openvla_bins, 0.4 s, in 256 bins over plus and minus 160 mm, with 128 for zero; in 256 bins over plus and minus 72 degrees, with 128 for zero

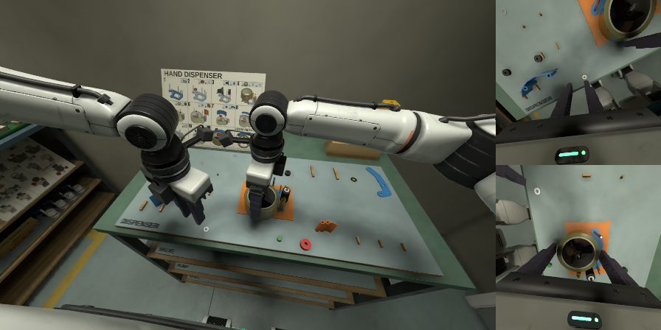R 38 91 471, 0 70 72, 31 -68 66, 108. L -134 124 410, -1 70 71, 88 34 -33, 29. Base. Head 8 45. Camera 465, 0 -70 -71

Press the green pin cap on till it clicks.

140 91 95 128 131 131 216 128 128 128 128 128 128 59 128 128 128 128 128
